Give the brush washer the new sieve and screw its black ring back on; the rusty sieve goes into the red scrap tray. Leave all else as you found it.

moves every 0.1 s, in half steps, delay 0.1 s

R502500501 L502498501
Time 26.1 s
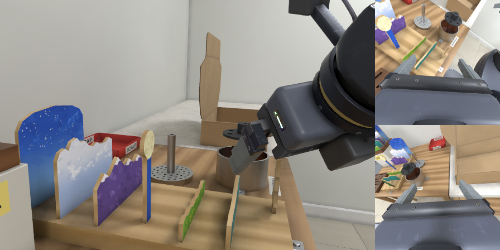C512 R581520438412548496508523597110e651428399 L528525331491561579595482525110e587435272

B505502500
B517507500
L498502499 B531514500
R492500498 B541518500
B544519500
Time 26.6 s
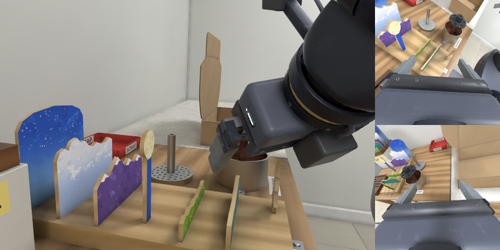C512 R572520437412548496508523597110e644428398 L519525330491561579595482525110e580435271

B539517500
B527512500
hold
hold
hold
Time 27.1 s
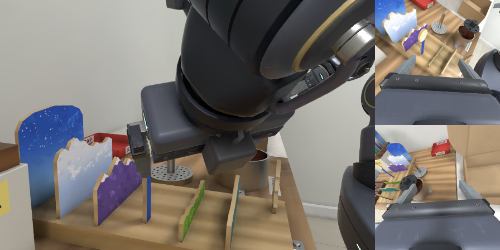C512 R556520434412548496508523597110e626428395 L503525328492561579595481524110e563435269

hold
hold
hold
hold
L502498501499502502460
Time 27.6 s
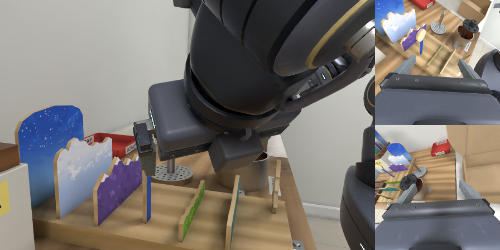C512 R557520434412548496508523597110e627428396 L503525328491561579595482525110e563435269

L505492503492514512460
L510484507486530524460
L514476512477548538500
L517472515472560549460
L518470518472570553470
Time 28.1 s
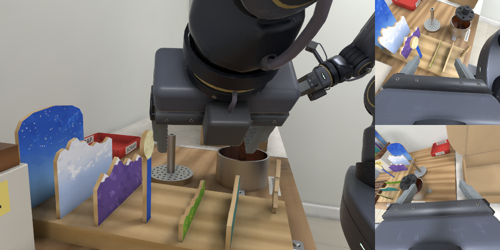C512 R557520434412548496508523597110e627428396 L506521330498571570599509493076e567433270

L518472522473574551500
L517476524474578548500
L518478527477582547500
L517480528482584542500
L516482530482586540500
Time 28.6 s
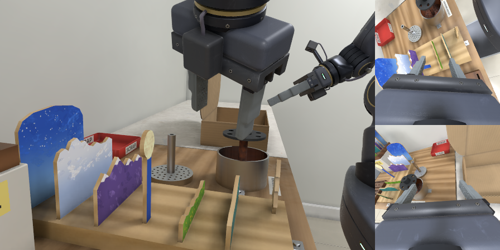C512 R557520434412548496508523597110e627428396 L510515336506585552564537433060e569433271

L515486532484586537500
L515488534487590536500
L514490536489592532500
L516492537490592529500
L516494539491596527500
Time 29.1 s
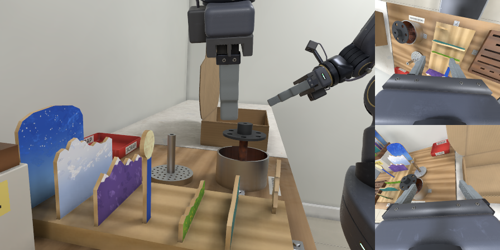C512 R557520434412548496508523597110e627428396 L513512345512594532481534408060e562433274

L516498541495596524500
L515500543497598521500
L515500543497598519500
L515502543498598517500
L514502545497600514500
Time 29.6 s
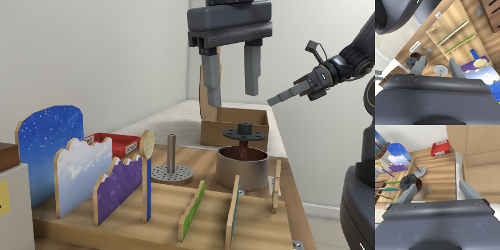C512 R557520434412548496508523597110e627428396 L517512356514598516411519460060e550435281

L514504545499600511500e447522536
L513506546502602510500
L514508545503602508500
L516508545504602506500
L516508545505602504500
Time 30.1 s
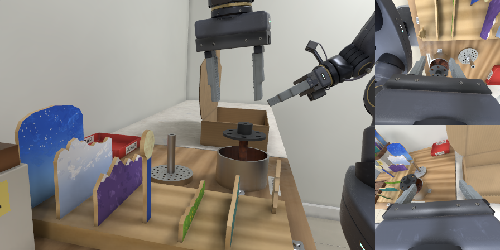C512 R557520434412548496508523597110e627428396 L520513368514599503413511548060e537441292

L514510545507602504500
L515510543507602504500
L514510540507602504500
L516510541505604503500
L514510540506602501500e469536541
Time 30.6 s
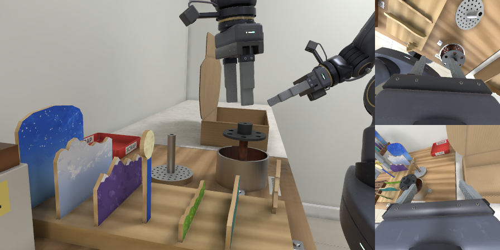C512 R557520434412548496508523597110e627428396 L524516380510599497487505599060e527449304

L515510538508604502500e470538539
L514510536508604502500
L516508535508602502500
L516506535508602502500
L515506532510602503500
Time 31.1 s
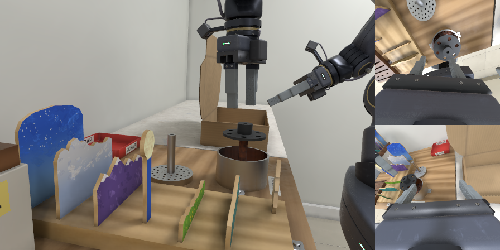C512 R557520434412548496508523597110e627428396 L527519390505600495573499568060e521458314

L515506529509598504500
L512506521507582504500
L510504516505560503500
L505500507504532502500
hold
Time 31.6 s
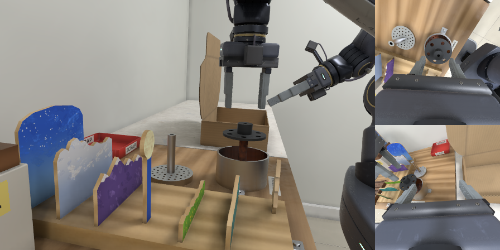C512 R557520435412548496508523597110e627428396 L530521397501600500600499503060e518463320

hold
hold
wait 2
L503498495
hold
hold
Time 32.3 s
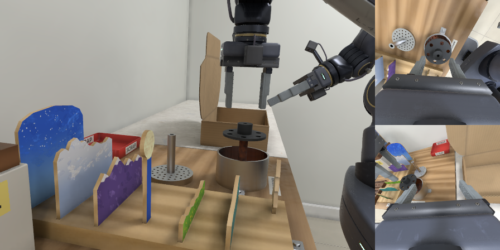C512 R557520435412548496508523597110e627428396 L530520397500600500600500501060e518463319

hold
L503516499502500501488e491512500
L505534498
L505544498
L504542497
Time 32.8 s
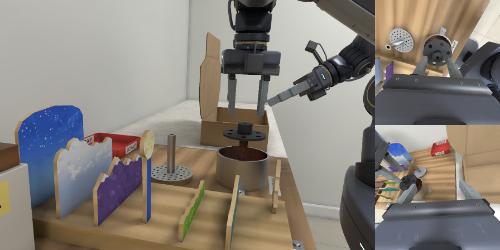C512 R557520435412548496508523597110e627428396 L531526397500600500600500501048e516465319

L504540497
L501534498
L501520498
hold
hold
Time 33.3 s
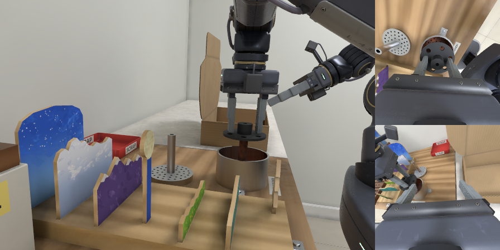C512 R557520435412548496508523597110e627428396 L531534397500600500600500501048e515468320

L501498498500500500460
L501498498500500500460
L501498498500500500460
hold
L501498498500500500467
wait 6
L504498497500474500500
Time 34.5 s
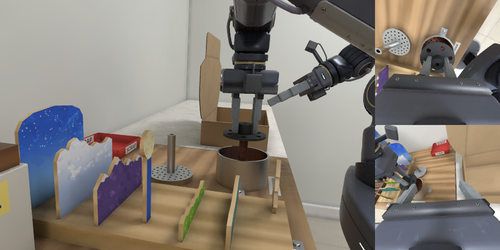C512 R557520434412548496508523597110e627428396 L531534397500600500600500502030e515468320

L504498497500444500500
L504498497500414500500
L504498497500394500500e515478501
L504498497500384500500
L504498497501384498500
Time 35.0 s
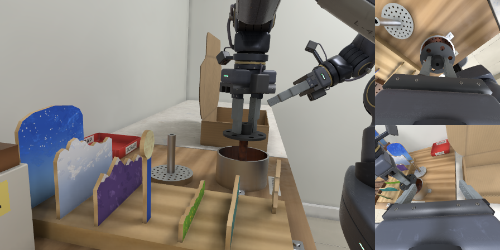C512 R557520435412548496508523597110e627428396 L531534397500600500584500554030e518464320

L504498497501382498500
L503498499501384498500
L504498500501386498500
L504498500501386498500
L504498500501384498500e524478505
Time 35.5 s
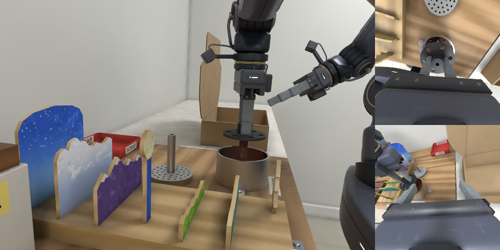C512 R557520434412548496508523597110e627428396 L530534396500600500484500599030e526454321

L504498500501386498500
L504498500501386498500
L504498500501382498500
L504498502503384499500
L504498502503382499500
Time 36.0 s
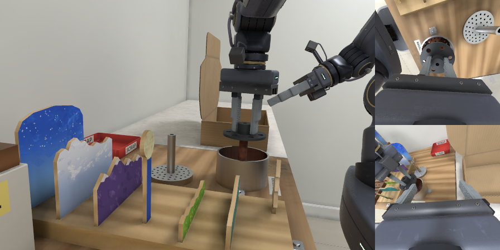C512 R557520434412548496508523597110e627428396 L531533396500600500411500546030e532450322

L504498502503386499500e525484508
L502498501503386499500
L502498501502384501500
L502498501502384501500
L502498501502388501500
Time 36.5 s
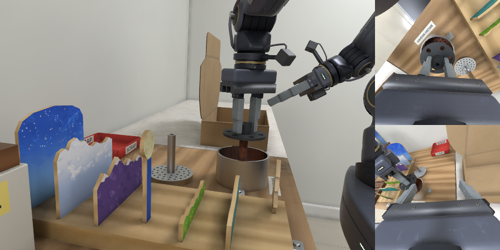C512 R557520434412548496508523597110e627428396 L531533396500600500417500445030e540445325

L502498501502386501500
L502498501502386501500
L500498500502384501500
L500498500502386501500
L500498500500386500500
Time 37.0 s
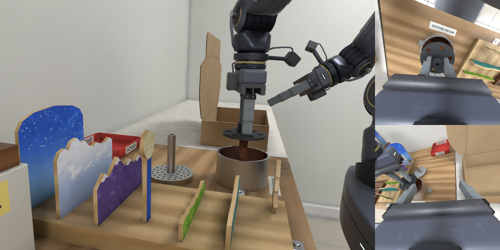C512 R557520434412548496508523597110e627428396 L531533396500600500506500400030e548441328

L501498498500384500500e528492511
L501498498500388500500
L501498498500384500500
L501498498500384500500
L501498498500384500500
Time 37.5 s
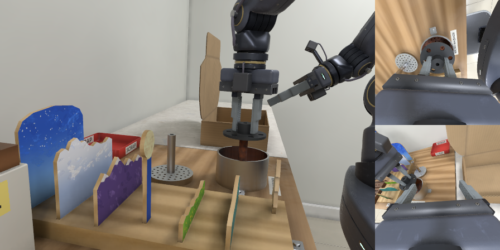C512 R557520435412548496508523597110e627428396 L531533397500600500593500464030e559439333

L501498498500392500514
L501498498500432500500
L504498497500474500500
L504498497500496500500
hold
